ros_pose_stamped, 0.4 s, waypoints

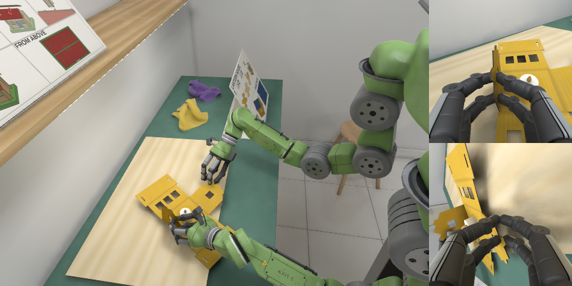R 559 -189 54, 38 62 -68, -36 -58 -73, 0, tips 18 -7 146, 18 6 146, -18 10 147, -18 -7 146. L 596 31 74, 83 -41 -38, -49 -87 -12, 0, tips 19 -2 143, 18 -14 144, -18 -11 144, -18 1 143. Base. Camera 329 525 816, 21 -76 -62, -97 -22 -5
right_pose: {position: {x: 0.5591, y: -0.1889, z: 0.0539}, orientation: {x: -0.884, y: 0.247, z: -0.107, w: 0.383}}
right_gripper: {position: 0.0000}
right_thumb: {thumb_x: 0.0185, thumb_y: -0.0068, thumb_z: 0.1459}
right_index: {index_x: 0.0184, index_y: 0.0063, index_z: 0.1458}
right_middle: {middle_x: -0.0184, middle_y: 0.0102, middle_z: 0.1468}
right_ring: {ring_x: -0.0184, ring_y: -0.0068, ring_z: 0.1461}
left_pose: {position: {x: 0.5964, y: 0.0307, z: 0.0742}, orientation: {x: 0.794, y: -0.243, z: 0.550, w: 0.092}}
left_gripper: {position: 0.0000}
left_thumb: {thumb_x: 0.0186, thumb_y: -0.0017, thumb_z: 0.1434}
left_index: {index_x: 0.0184, index_y: -0.0136, index_z: 0.1439}
left_middle: {middle_x: -0.0184, middle_y: -0.0105, middle_z: 0.1441}
left_ring: {ring_x: -0.0184, ring_y: 0.0012, ring_z: 0.1431}
base: {forward: 0.0000, left: 0.0000, turn_left: 0.000}

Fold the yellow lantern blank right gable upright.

right_pose: {position: {x: 0.5779, y: -0.1669, z: 0.0854}, orientation: {x: -0.904, y: 0.249, z: -0.095, w: 0.335}}
right_thumb: {thumb_x: 0.0184, thumb_y: -0.0050, thumb_z: 0.1451}
right_index: {index_x: 0.0184, index_y: 0.0031, index_z: 0.1444}
right_middle: {middle_x: -0.0184, middle_y: 0.0048, middle_z: 0.1448}
right_ring: {ring_x: -0.0184, ring_y: -0.0019, ring_z: 0.1442}
left_pose: {position: {x: 0.6056, y: 0.0254, z: 0.0718}, orientation: {x: 0.831, y: -0.256, z: 0.487, w: 0.078}}
left_thumb: {thumb_x: 0.0185, thumb_y: -0.0179, thumb_z: 0.1332}
left_index: {index_x: 0.0184, index_y: 0.0123, index_z: 0.1302}
left_middle: {middle_x: -0.0184, middle_y: 0.0168, middle_z: 0.1285}
left_ring: {ring_x: -0.0184, ring_y: -0.0240, ring_z: 0.1259}
base: {forward: 0.0001, left: 0.0000, turn_left: 0.000}
